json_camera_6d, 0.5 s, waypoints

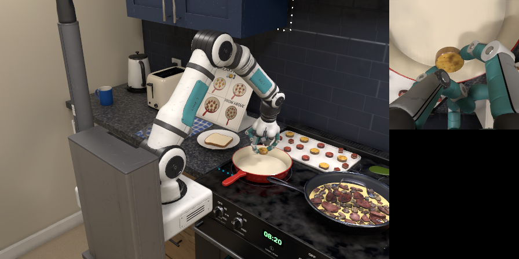R 276 75 1594, -5 79 62, -34 -59 73, 39, tips 0 28 100, 25 -8 146, 16 22 108, -16 22 108, -26 -8 147. Base. Camera 872, -2 -90 -44
{"arm": {"position": [0.276, 0.075, 1.594], "rotation": [-0.939, 0.175, -0.295, -0.340, -0.594, 0.729], "gripper": 0.039, "thumb": [0.000, 0.028, 0.100], "index": [0.025, -0.008, 0.146], "middle": [0.016, 0.022, 0.108], "ring": [-0.016, 0.022, 0.108], "little": [-0.026, -0.008, 0.147]}, "base": [0.000, 0.000, 0.000]}

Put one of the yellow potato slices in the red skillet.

{"arm": {"position": [0.272, 0.093, 1.590], "rotation": [-0.939, 0.168, -0.299, -0.339, -0.585, 0.737], "gripper": 0.039, "thumb": [0.000, 0.028, 0.100], "index": [0.019, -0.007, 0.144], "middle": [0.016, 0.021, 0.109], "ring": [-0.015, 0.022, 0.109], "little": [-0.020, -0.007, 0.144]}, "base": [0.000, 0.000, 0.000]}
